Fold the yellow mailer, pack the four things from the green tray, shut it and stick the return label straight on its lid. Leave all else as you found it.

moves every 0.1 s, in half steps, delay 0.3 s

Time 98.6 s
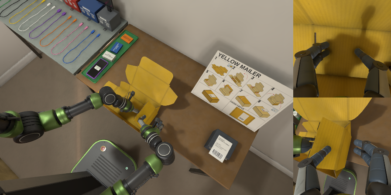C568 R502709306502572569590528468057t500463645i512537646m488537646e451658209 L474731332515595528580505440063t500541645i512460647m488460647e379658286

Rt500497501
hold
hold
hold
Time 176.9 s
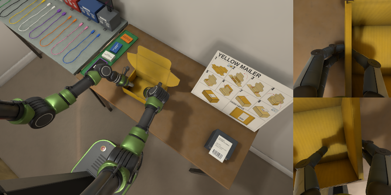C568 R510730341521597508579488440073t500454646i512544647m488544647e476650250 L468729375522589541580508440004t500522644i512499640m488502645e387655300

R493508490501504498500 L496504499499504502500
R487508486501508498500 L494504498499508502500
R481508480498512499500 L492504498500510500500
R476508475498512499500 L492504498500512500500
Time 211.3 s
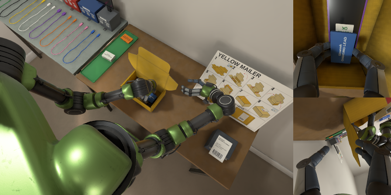C568 R553701353419535546443466425066t500458645i512541647m488541646e512684272 L501729349500600500561500579050t500533645i512466647m488466646e406692323

Lt500494499i500506499m500506499
Lt500501500i500501500m500501500
Lt500501500i500498500m500498500
Lt500502500i500497500m500497500
L496500499t500502500i500496500m500496500
Lt500502500
Lt500502500i500499500m500499500
Lt500502500
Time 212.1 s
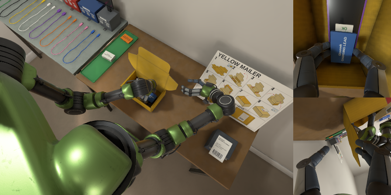C568 R553701353419535546443466425066t500458645i512541647m488541646e512684272 L501729349500600500561500579056t500536645i512463647m488463646e406692323

L498474499
L498434499
L501392498501500496500
L501370496504502493500
L499360496506502487500
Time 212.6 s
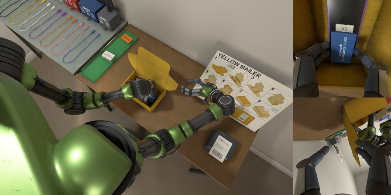C568 R553701353419535546443466425066t500458645i512541647m488541646e512684272 L501727349500600500561500579060t500539645i512462647m488462646e407691323

L496358499507500483500
L490358507507494481500
L484360518506490479500
L475364530506484479500
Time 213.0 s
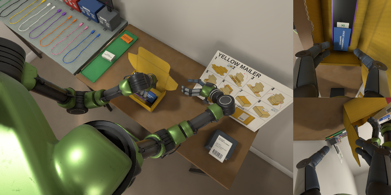C568 R553701353419535546443466425066t500458645i512541647m488541646e512684272 L501710348504600502562497578060t500539645i512462647m488462646e410691323

L467370543507478477500
L457380556504472478500
L449392571504466478500
L441406585502458480500
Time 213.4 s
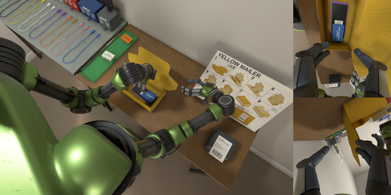C568 R553701353419535546443466425066t500458645i512541647m488541646e512684272 L499685352516598506556486581060t500539645i512462647m488462646e416689324

L433422595501452484500
L427440604497448487500
L421460609496444491500
L418480612495442495500
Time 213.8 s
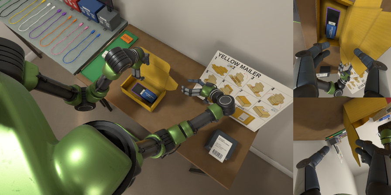C568 R553701353419535546443466425066t500458645i512541647m488541646e512684272 L493670361526596511541479589060t500539645i512462647m488462646e420688327

L416498611494440498500
L415514609492440500500
L414528607489442503500
L413542602488442505500
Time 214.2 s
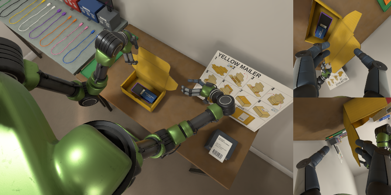C568 R553701353419535546443466425066t500458645i512541647m488541646e512684272 L481662381527595517508480598060t500539645i512462647m488462646e422686336

L412554598488444507500
L412564589485446508500
L410572583485448510500
L412580575485448510500
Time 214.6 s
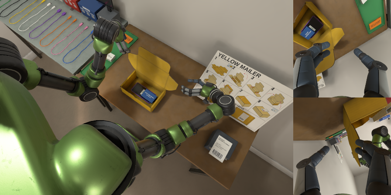C568 R553701353419535546443466425066t500458645i512541647m488541646e512684272 L469666396521596519480485597060t500539645i512462647m488462646e420686341

L414588569484450512500
L416596561482452512500
L418602556483454510500
L422606549483456508500
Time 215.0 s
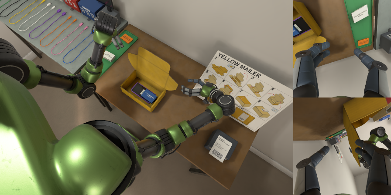C568 R553701353419535546443466425066t500458645i512541647m488541646e512684272 L454679411510598515451492587060t500539645i512462647m488462646e413687345

L425612543486456506500
L434616542486458504500
L443622540489458503500
L458604532493464502500
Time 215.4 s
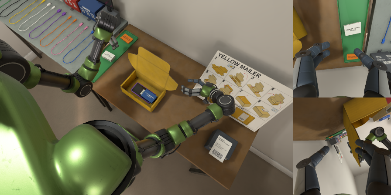C568 R553701353419535546443466425066t500458645i512541647m488541646e512684272 L443693419503600507433497574060t500539645i512462647m488462646e409687346

L474568520
hold
hold
hold
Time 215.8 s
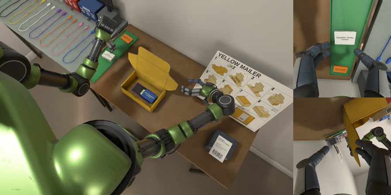C568 R553701353419535546443466425066t500458645i512541647m488541646e512684272 L433713426500600500417500555060t500539645i512462647m488462646e405688347

hold
hold
hold
hold
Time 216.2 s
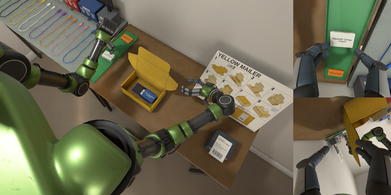C568 R553700353419535546443466425066t500458645i512541647m488541646e512684272 L432716427500600500415499553060t500539645i512462647m488462646e405688347

L498528499t500509500i500492500m500492500
L498552499t500513500i500488500m500488500
L498560499
L499548498
L499536498501500498500
L499530498
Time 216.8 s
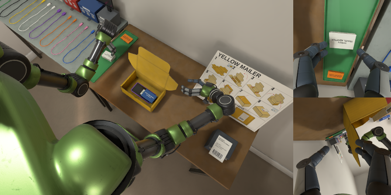C568 R553701353419535546443466425066t500458645i512541647m488541646e512684272 L432721427499600500415499553081t500550645i512452647m488452647e404688346

L498526499
L498524499
L498518499
hold
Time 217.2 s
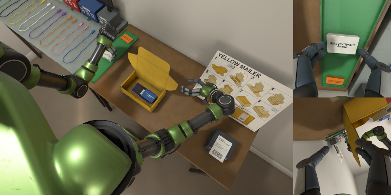C568 R553701353419535546443466425066t500458645i512541647m488541646e512684272 L432727427500600500415500553084t500552645i512450647m488450646e403689345

hold
hold
hold
Lt500491500i500508500m500509500
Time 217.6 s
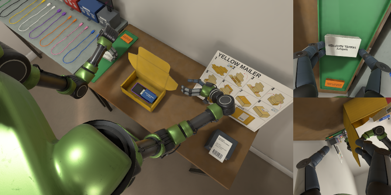C568 R553701353419535546443466425066t500458645i512541647m488541646e512684272 L432729427500600500415500553084t500552645i512450647m488450646e403689345

Lt500487500i500512500m500512500
Lt500498500i500500499m500501500
Lt500495500i500502500m500503500
Lt500489500i500507500m500507500
Lt500486499i500511500m500511500
hold
Lt500486499i500512500m500513500
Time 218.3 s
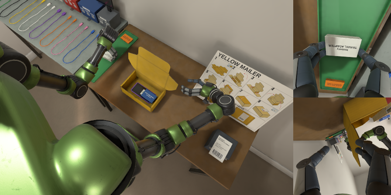C568 R553701353419535546443466425066t500458645i512541647m488541646e512684272 L432729427500600500415500553077t500547645i512453646m488453647e403689344

Lm500513499
hold
L501482496500504500500
L504454493499508502500
L519432478497522503500
L540422455493544504500
L558426427488566507500
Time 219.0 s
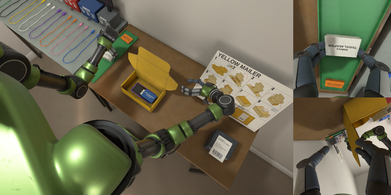C568 R553701353419535546443466425066t500458645i512541647m488541646e512684272 L432728427500600500416500554075t500546645i512454647m488454647e403689344

L568434405485580508500
L571442389483586508500
L569450380483588508500
L566454377484590506500
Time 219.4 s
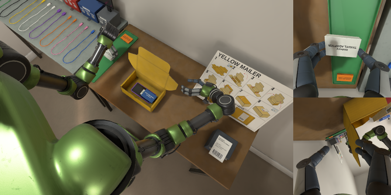C568 R553701353419535546443466425066t500458645i512541647m488541646e512684272 L437718421498600497427500569075t500546645i512454647m488454647e404689343

L565458375486592506500
L565460375489592503500
L566464377491592502500
L573472381495590496500
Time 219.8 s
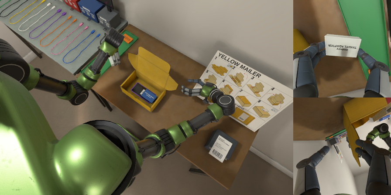C568 R553701353419535546443466425066t500458645i512541647m488541646e512684272 L448710403490599492467504594075t500546645i512454647m488454647e404691336

L582482386498588491500
L592500395502578484500
L599524407504566480500
L597550421502550478500
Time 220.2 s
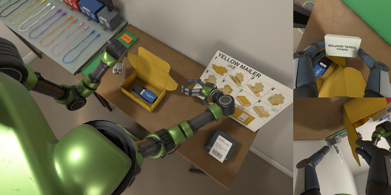C568 R553701353419535546443466425066t500458645i512541647m488541646e512684272 L460704382484599495522509597075t500546645i512454647m488454647e402692328

L589572434500534477500
L569590449497520481500
L545606467
L521602483496504491500
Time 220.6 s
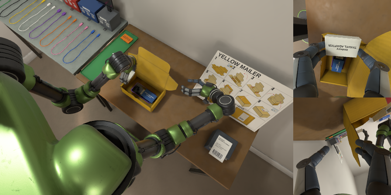C568 R553701353419535546443466425066t500458645i512541647m488541646e512684273 L474706369491600501553504584075t500546645i512454647m488454647e400692325

L507578491
L501548496
L498524499
hold
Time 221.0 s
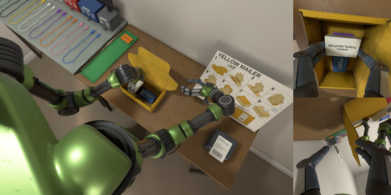C568 R553701353419535546443466425066t500458645i512541647m488541646e512684273 L483721362498600500561501579075t500546645i512454647m488454647e395693322

hold
hold
hold
Lt500493500i500506500m500506500
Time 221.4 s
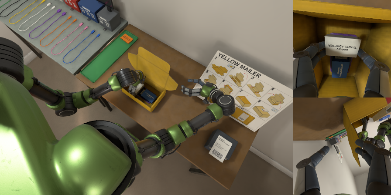C568 R553701353419535546443466425066t500458645i512541647m488541646e512684272 L484727362500600500561500579075t500546645i512454647m488454647e393693322

Lt500501500i500500501m500500501
Lt500501500i500498500m500499500
Lt500502500i500497500m500498500
Lt500503500i500497500m500497500
Lm500497500
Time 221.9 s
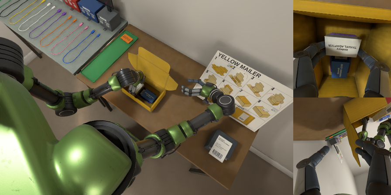C568 R553701353419535546443466425066t500458645i512541647m488541646e512684273 L484727362500600500561500579078t500548645i512452647m488453647e393693322

Lt500503500i500499500m500499500
hold
L498474499t500501500
L498432499
L496390501502500499500
L489366503506500500500
L479358507509498498500
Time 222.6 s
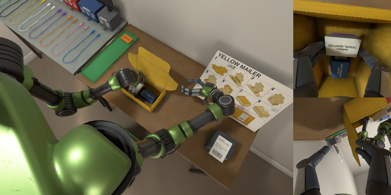C568 R553701353419535546443466425066t500458645i512541647m488541646e512684273 L484726362500600500561500579084t500551645i512450647m488450647e394693322

L474356511510496494500i500500499
L470356517508492492500
L470356525507486490500
L474360534506480487500
